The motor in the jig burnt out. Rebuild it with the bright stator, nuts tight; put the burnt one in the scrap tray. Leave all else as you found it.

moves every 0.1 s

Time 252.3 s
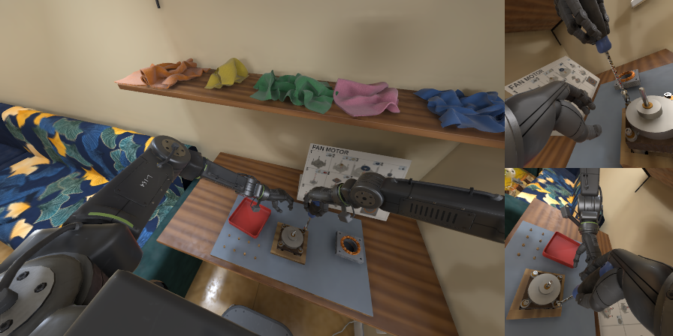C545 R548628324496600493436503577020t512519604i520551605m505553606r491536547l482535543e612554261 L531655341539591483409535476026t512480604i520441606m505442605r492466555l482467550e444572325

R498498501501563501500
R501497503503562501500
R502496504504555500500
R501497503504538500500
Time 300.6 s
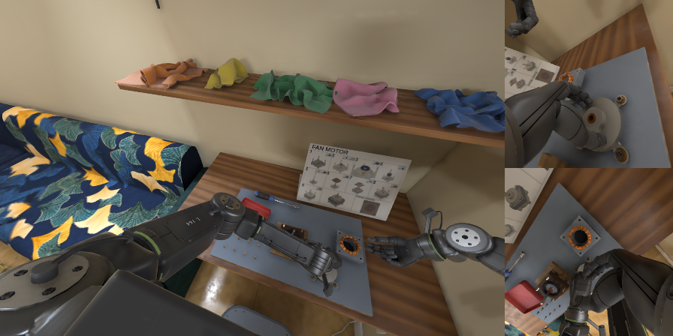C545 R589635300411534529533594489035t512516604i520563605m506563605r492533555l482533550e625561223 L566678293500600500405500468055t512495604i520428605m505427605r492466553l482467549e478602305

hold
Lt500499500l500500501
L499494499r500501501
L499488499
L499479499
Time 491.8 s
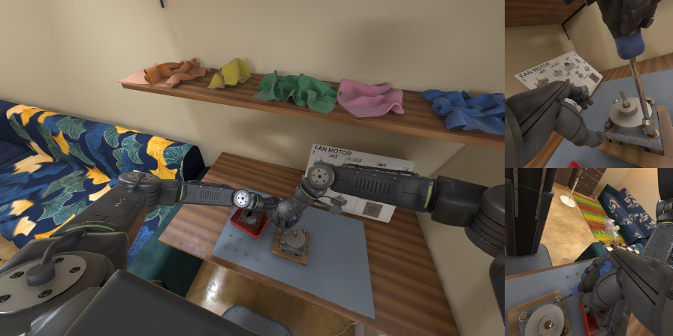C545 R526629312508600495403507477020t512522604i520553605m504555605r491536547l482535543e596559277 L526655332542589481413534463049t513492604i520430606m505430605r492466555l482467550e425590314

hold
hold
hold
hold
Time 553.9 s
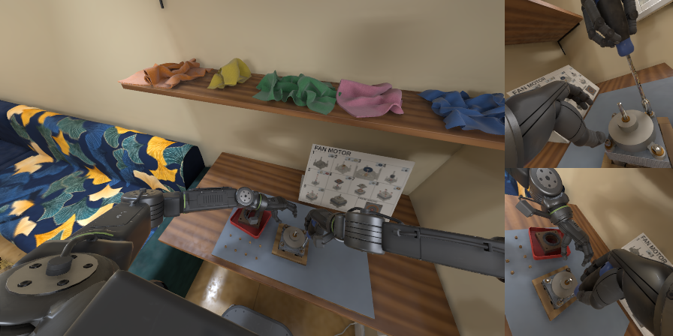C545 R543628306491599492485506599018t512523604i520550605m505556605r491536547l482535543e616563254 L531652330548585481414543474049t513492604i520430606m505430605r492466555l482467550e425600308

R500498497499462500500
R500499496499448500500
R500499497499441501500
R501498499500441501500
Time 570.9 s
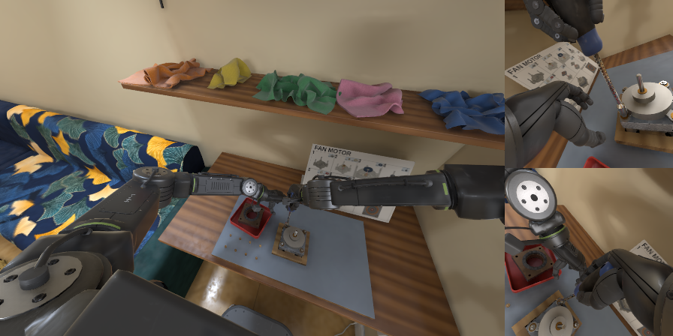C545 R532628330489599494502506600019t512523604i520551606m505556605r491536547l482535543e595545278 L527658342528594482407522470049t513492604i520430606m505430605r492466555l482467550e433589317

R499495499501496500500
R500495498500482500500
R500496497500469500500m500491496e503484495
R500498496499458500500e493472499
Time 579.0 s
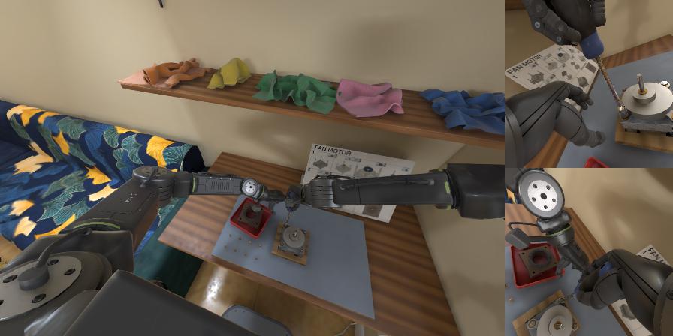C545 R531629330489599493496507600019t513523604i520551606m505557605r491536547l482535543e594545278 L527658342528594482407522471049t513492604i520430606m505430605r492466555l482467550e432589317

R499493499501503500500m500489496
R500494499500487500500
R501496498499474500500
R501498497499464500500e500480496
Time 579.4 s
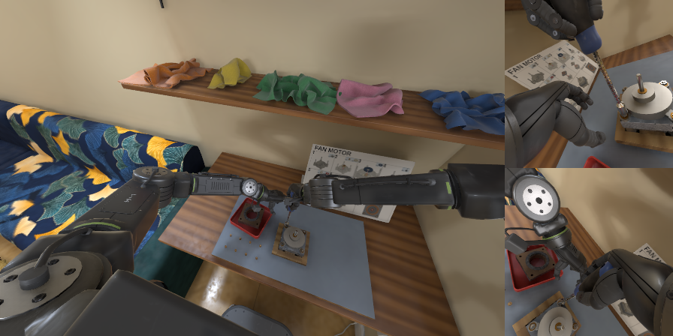C545 R531628330489599492491507599019t513522604i520550606m505556605r491536547l482535543e595544277 L527658342528594482407522471049t513492604i520430606m505430605r492466555l482467550e433589317

R500499496499457500500m499491496
R500499496500455500500
R500497499501459500500e484477505
R500497502502465501500
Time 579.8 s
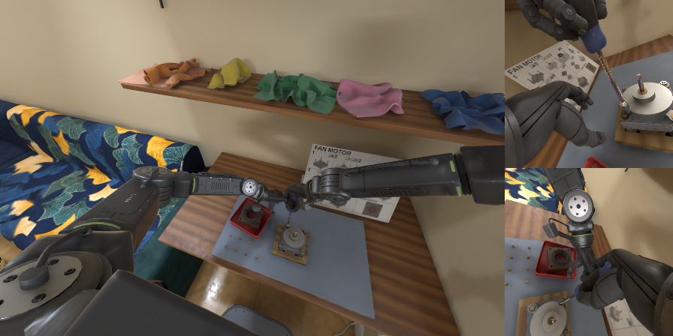C545 R531628329495599487446509584019t513522604i520550606m504556605r491536547l482535543e591535278 L527658342528594482407522471049t513492604i520430606m505430605r492466555l482467550e433589317

R500497501502469501500e524539492
R501499498500470501500e530557489
R503499496500468501500
R503499497500456500500
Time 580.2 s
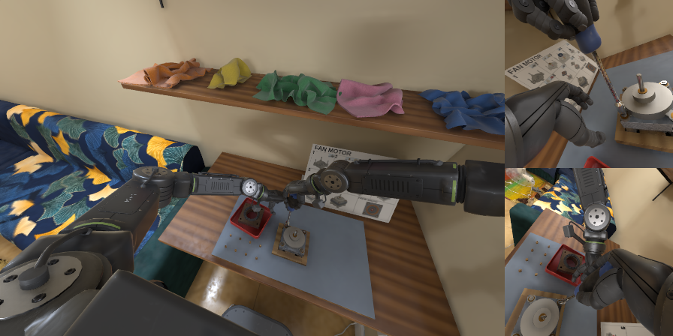C545 R531627329499599487421508560019t513522604i520550606m504556605r491536547l482535543e598548275 L527658342528594482407522471049t513492604i520430606m505430605r492466555l482467550e432589317

R502500497500442500500
R501500497499430500500e474539518
R500499497499427501500e460524527
R500498497499436502500e457511528
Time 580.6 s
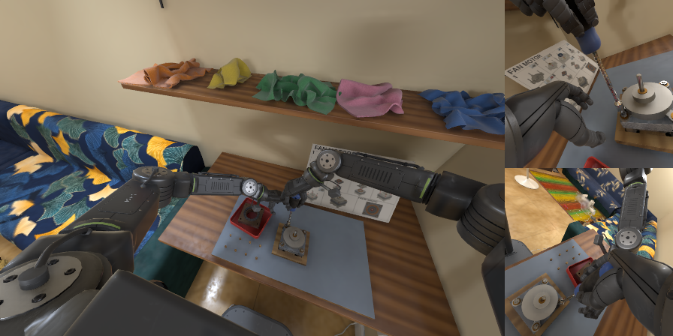C545 R533628329509599489400509496019t513522604i520550606m504556605r491536547l482535543e593561279 L527658342528594482407522470049t513492604i520430606m505430605r492466555l482467550e432589317

R499498498499449501500e461499522
R500498498500468500500
hold
R501499498
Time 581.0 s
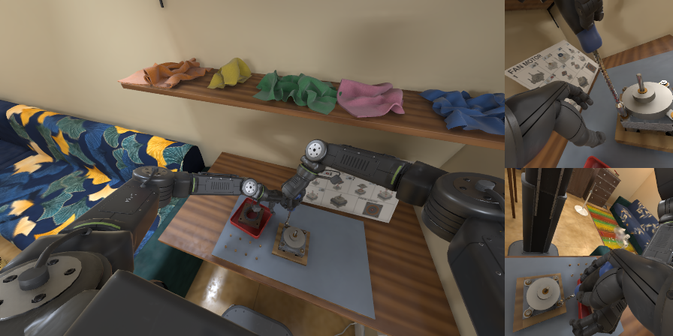C545 R533627329511599493412507453019t513522604i520550606m504556605r491536547l482535543e584561285 L527658342528594482407522471049t513492604i520430606m505430605r492466555l482467550e433589317

hold
Rt499510497m500490496
hold
hold
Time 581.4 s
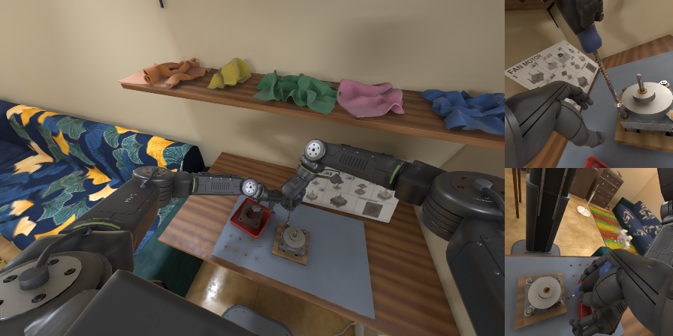C545 R533627329512599493413507452019t512522604i520550606m504556605r491536547l482535543e583561285 L527658342528594482407522471049t513492604i520430606m505430605r492466555l482467550e433589317

Re499507500
Re500513499
R500500499
R500502499
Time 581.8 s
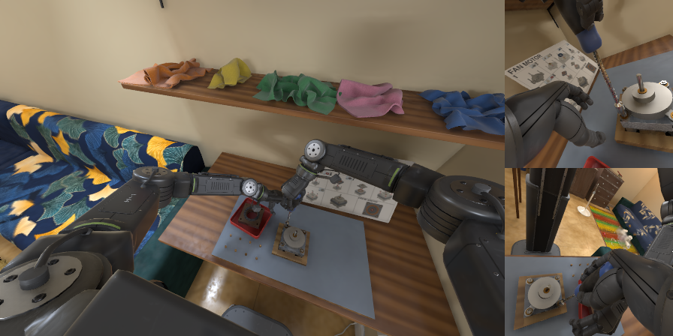C545 R533627329512599493413507452019t512522604i520550606m504556605r491536547l482535543e584563284 L527658342528594482407522471049t513492604i520430606m505430605r492466555l482467550e433589317

R500503499
R500504498
R500503498500504500500
R499502499500512501500
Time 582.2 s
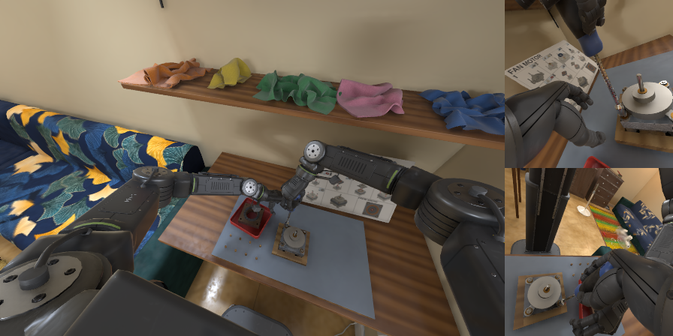C545 R533628329512599493413507452019t512522604i520550606m504556605r491536547l482535543e584565284 L527658342528594482407522471049t513492604i520430606m505430605r492466555l482467550e433589317

R499502499500530500500
R499502500500550500500
R500502500501567500500e541488475
R500502500501575501500m501492497
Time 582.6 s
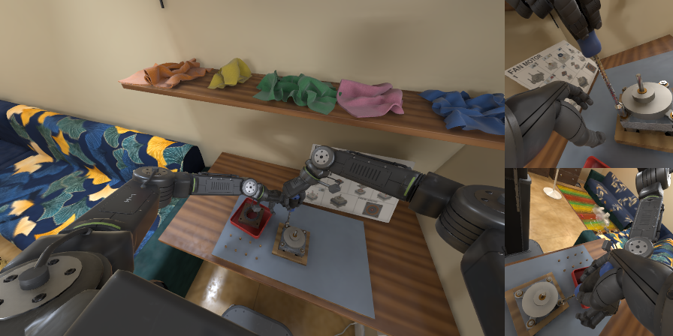C545 R532629329509599489400509496018t512522604i520550606m504556605r491536547l482535543e593564280 L527658342528594482407522471049t513492604i520430606m505430605r492466555l482467550e433589317

R500501500501573502500e529466481
R499501500501564502500
R499501499501555502500
R498502498501552502500e501477498
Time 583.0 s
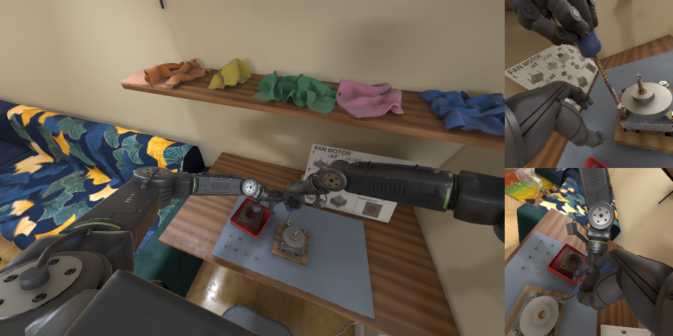C545 R532629330499599487425508565019t512522604i520550606m506556605r491536547l482535543e599551276 L527658342528594482407522471049t513492604i520430606m505430605r492466555l482467550e433589318

R498502498501554502500t500510498m499490496e510517493
R499501500501558501500
R501501502502558501500t501510498m499491497
R502500503502553501500
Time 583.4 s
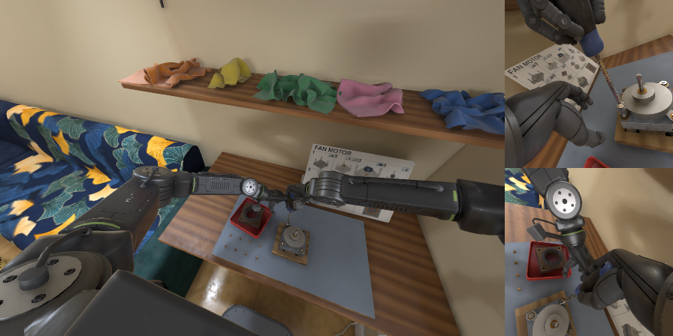C545 R531628330491599490475508597018t512523604i520550606m505556605r491536547l482535543e601556274 L527658342528594482407522470049t513492604i520430606m505430605r492466555l482467550e433589318

R500498501502535501500
R499496500501515500500t501510498m500490496
R499495499501494500500
R500495498500480500500
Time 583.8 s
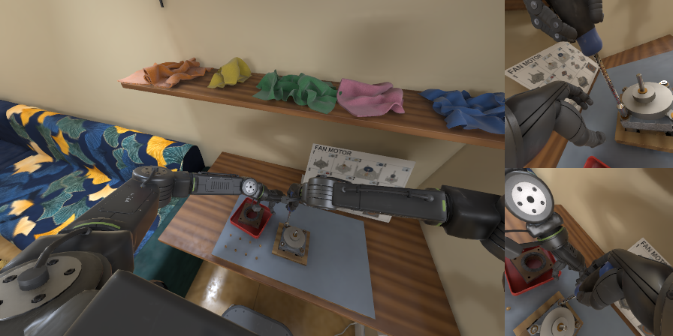C545 R531628330488599494501506600019t512522604i520550606m505556605r491536547l482535543e600559274 L527658342528594482407522470049t513492604i520430606m505430605r492466555l482467550e433589317

R500497496500464500500e508483494
R500499496499450500500e502474497
R501498497500442500500e500477500 Le502501499
R501497499501441501500
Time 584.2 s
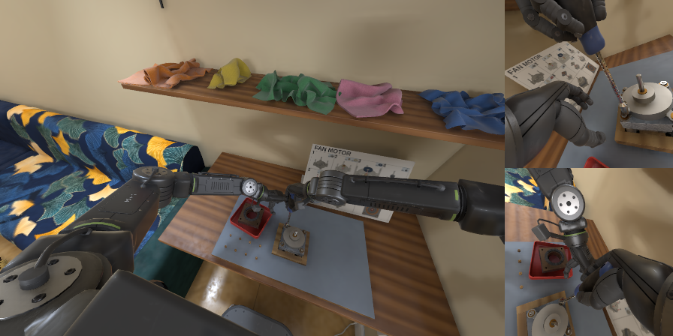C545 R531628329494599487455509589018t513522604i520550606m505556605r491536547l482535543e601554273 L527658342528594482407522471049t513492604i520430606m505430605r492466555l482467550e433589317

R501497500501442501500
R501498499501439501500
R500498497500432502500
R501499496499427502500
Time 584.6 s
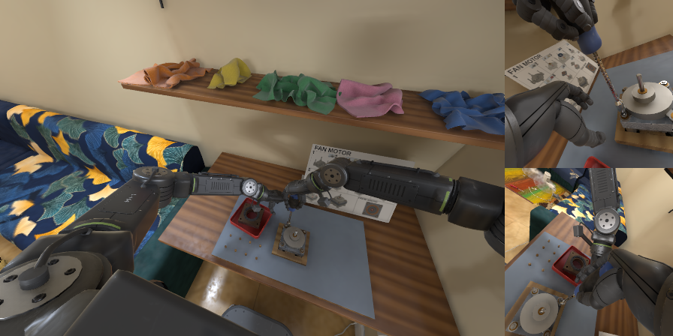C545 R532628329504599487409509541019t513522604i520550606m505556605r491536547l482535543e599560274 L527658342528594482407522471049t513492604i520430606m505430605r492466555l482467550e432589317

R500498496499425502500e459524528
R500498497499433502500e457512527
R499498498499445501500
R500500498499464501500
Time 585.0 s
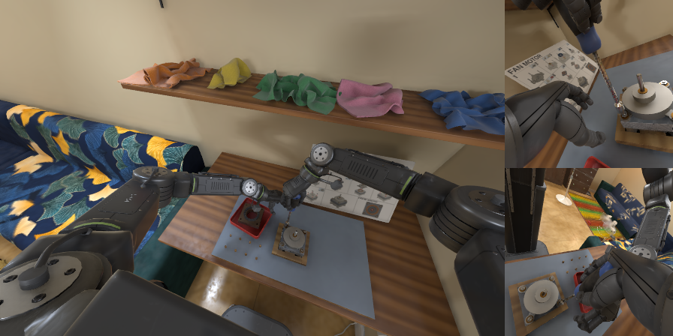C545 R533628329510599491406507467019t513522604i520550606m505556605r491536547l482535543e588566282 L527658342528594482407522471049t513492604i520430606m505430605r492466555l482467550e433589317

R500502498
R501503498500492499500
R501504498501498499500
R501503498500506499500
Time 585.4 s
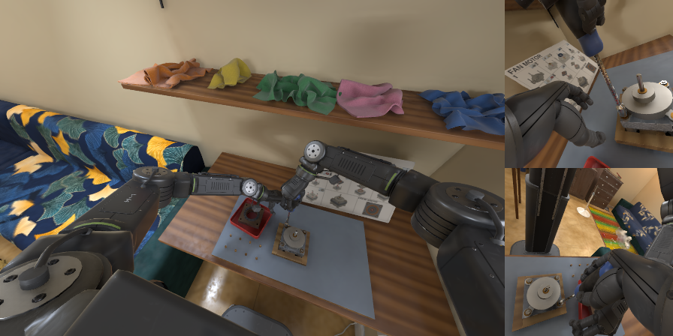C545 R533629329511599493413506451019t513522604i520550606m505556605r491536547l482535543e584567284 L527659342528594482407522471049t513492604i520430606m505430605r492466555l482467550e433589317

R500502499500515499500
R500502499500534499500e524497486
R500502500501554499500
R500502500501569500500e544484472
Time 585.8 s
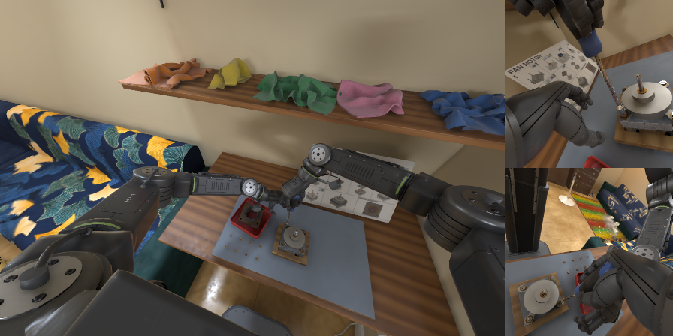C545 R533629329510599490402508480018t513523604i520550606m505556605r491536547l482535543e590566281 L528659342528594482407522471049t513492604i520430606m505430605r492466555l482467550e433589317

R500502500501576501500m500491497
R500501500501573502500e527463483
R499501500501565502500
R499501499501558502500e505468496
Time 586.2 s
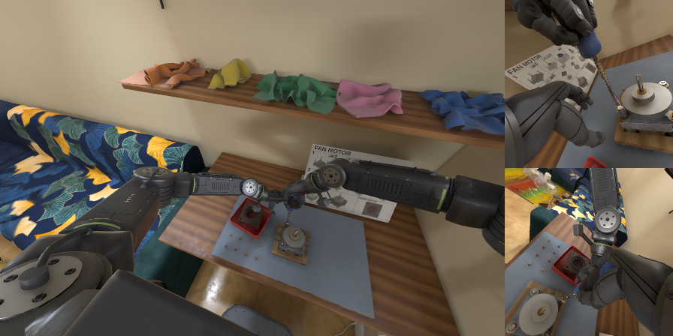C545 R532629330501599487418508557018t513523604i520551606m505557605r491536547l482535543e599555275 L527658342528594482407522471049t513492604i520430606m505430605r492466555l482467550e433589318

R498502498500558501500e507498494 Le501500500
R499501499501562501500
R500501501502563501500
R501501502503558501500
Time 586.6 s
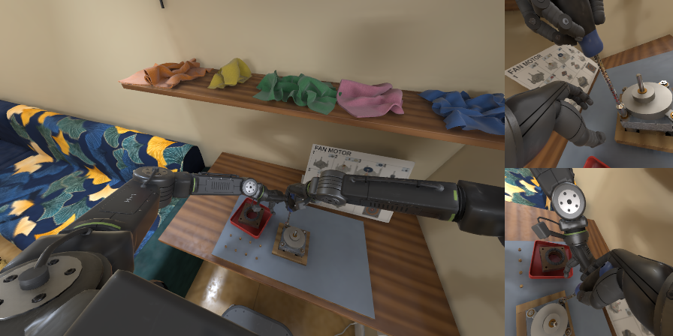C545 R532629330492599489470508595018t513523604i520551606m505557605r491536547l482535543e601557273 L527658342528594482407522471049t513492604i520430606m505430605r492466555l482467550e433589317

R500499502503542501500
R499497501502521500500
R499495499501500500500t499510497m500490496
R499495498500484500500
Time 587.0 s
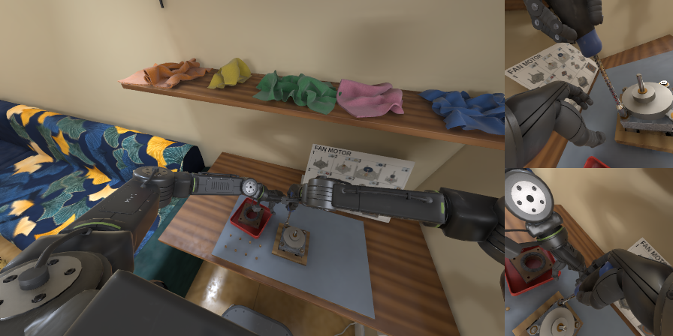C545 R531628331488599494502506600018t513522604i520551606m505556605r491536547l482535543e600561274 L527658342528594482407522471049t513492604i520430606m505430605r492466555l482467550e433589317

R500496497500469500500e507484495
R500498496499454499500e506478497
R500498496499444500500
R500497498500441501500
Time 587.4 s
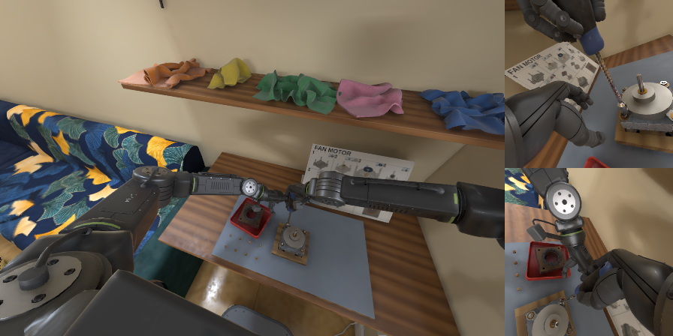C545 R531628329494599488460508591018t512522604i520550606m505556605r491536547l482535543e601555273 L527658342528594482407522471049t513492604i520430606m505430605r492466555l482467550e433589317

R500497500501442502500
R501497500501440501500
R501498498500434501500
R501498496499428502500
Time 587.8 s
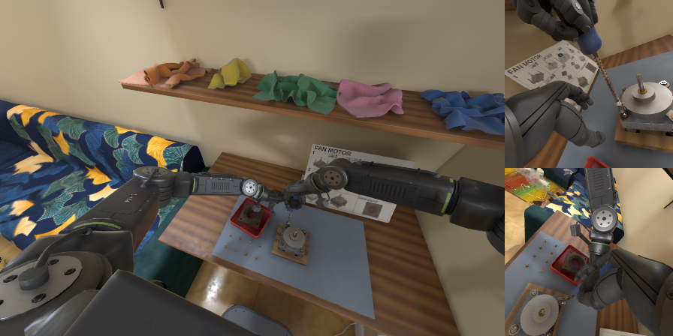C545 R532628329503599486412509546019t512522604i520550606m505556605r491536547l482535543e600559274 L527658342528594482407522471049t513492604i520430606m505430605r492466555l482467550e433589317

R500498496499424502500
R500498497499430503500e456512529
R499498497499441502500e457496527
R500498498499459501500e465489522
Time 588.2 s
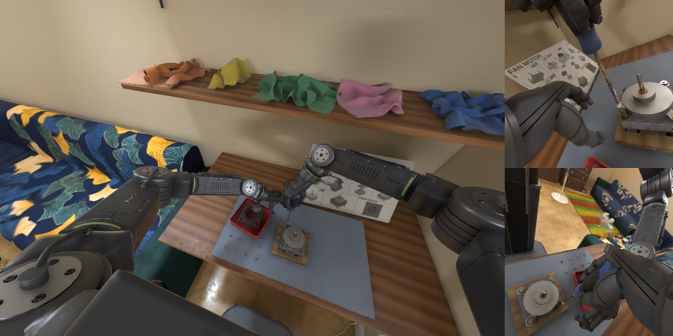C545 R533628329510599491405507471019t512522604i520550606m505556605r491536547l482535543e588565282 L527659342528594482407522471049t513492604i520430606m505430605r492466555l482467550e433589317

R500498498500476500500
hold
hold
Rt501510498
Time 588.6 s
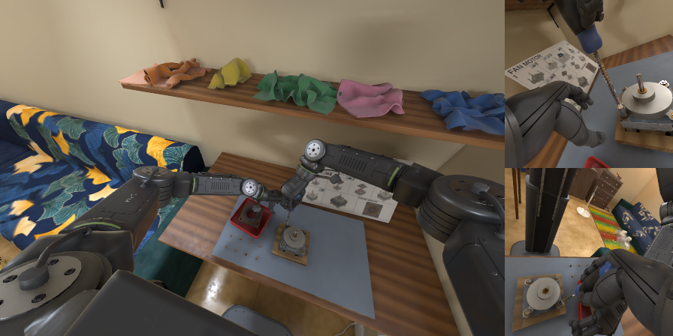C545 R533628329511599493413506451019t512522604i520550606m505556605r491536547l482535543e583563285 L527658342528594482407522471049t513492604i520430606m505430605r492466555l482467550e433589317

hold
hold
hold
R501501499
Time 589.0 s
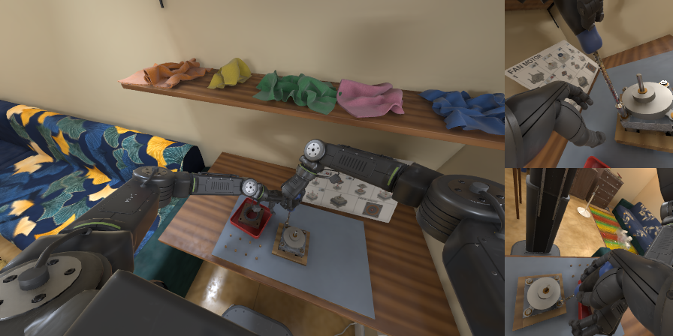C545 R533628329512599493413507451019t513522604i520550606m505556605r491536547l482535543e583563285 L527658342528594482407522471049t513492604i520430606m505430605r492466555l482467550e433589317

R501502499e497497501
R501504499e496497502
R501504499500501500500e497496501
R500503498500508500500e502498500
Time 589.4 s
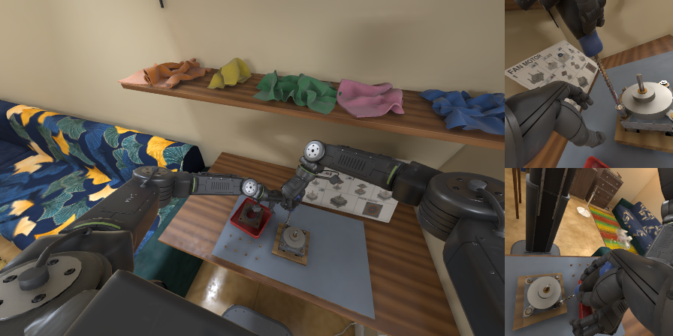C545 R533629329511599493413506452019t513522604i520550606m505556605r491536547l482535543e583562285 L527658342528594482407522471049t513492604i520430606m505430605r492466555l482467550e433589317

R500502498500518500500
R500502499500538500500
R500502499501557500500
R500502500501571500500e540480476
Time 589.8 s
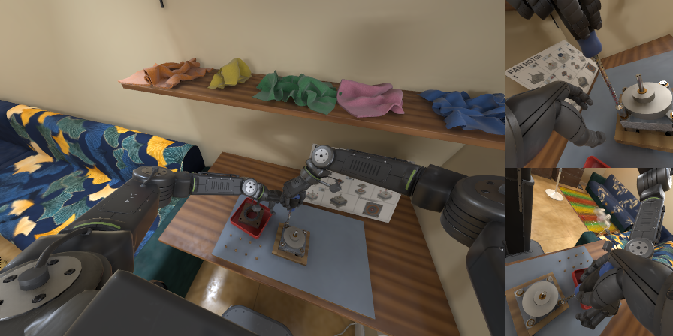C545 R533629329509599489401508493018t513523604i520550606m505556605r491536547l482535543e590560282 L527658342528594482407522471049t513492604i520430606m505430605r492466555l482467550e433589317

R499501500501574501500
R499501499501559502500
R499501499500540503500
R499501499500525502500
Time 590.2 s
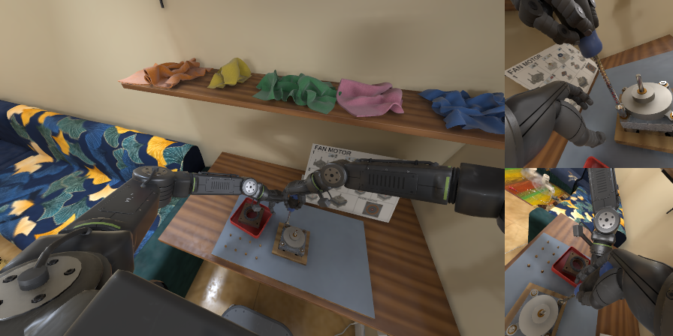C545 R532628330499599487415507553018t513522604i520550606m505556605r491536547l482535543e597549277 L527658342528594482407522471049t513492604i520430606m505430605r492466555l482467550e433589318

R500501499500518501500
R500501499500515500500e489477505
R499501498500514500500
R499501498500514500500
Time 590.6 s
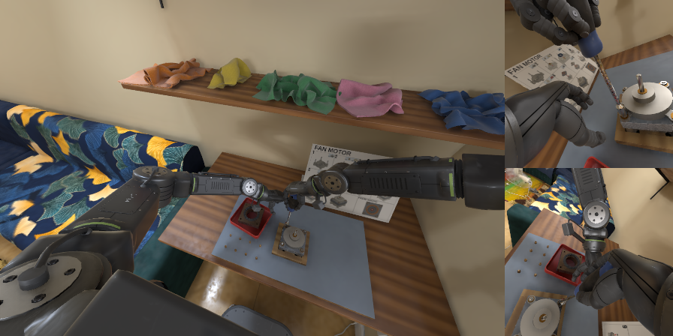C545 R532629330497599487426506567018t513522604i520550606m505556605r491536547l482535543e594542277 L527658342528594482407522471049t513492604i520430606m505430605r492466555l482467550e433589318

R499501498500514500500
R499501499500514500500
R500501498500514499500e470472509
R500502497499515499500e487488504
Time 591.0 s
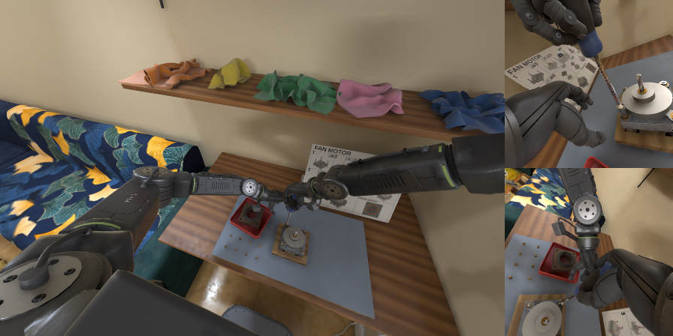C545 R532629330495599488437506578018t513522604i520550606m505556605r491536547l482535543e586532280 L527658342528594482407522471049t513492604i520430606m505430605r492466555l482467550e433589317

R499502497499523500500e521522494
R499502499500534500500
R502501501502544500500
R504501503503548500500
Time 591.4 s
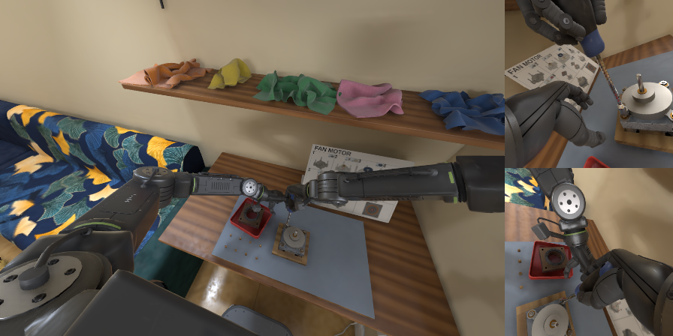C545 R531629330492599489469508595018t512523604i520550606m505556605r491536547l482535543e594540278 L527659342528594482407522471049t513492604i520430606m505430605r492466555l482467550e433589318

R502501503502547501500
R500499502502535501500
R500497501501517500500
R500495500501498500500e499496500
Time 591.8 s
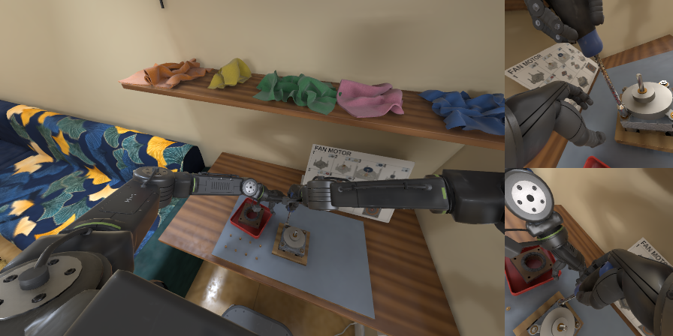C545 R532629331488599494503506600018t513522604i520550606m505556605r491536547l482535543e596549277 L527659342528594482407522471049t513492604i520430606m505430605r492466555l482467550e433589317

R500495498500483500500
R500496497500471500500
R500498496500461500500e497477498
R500499496499454500500e484465504
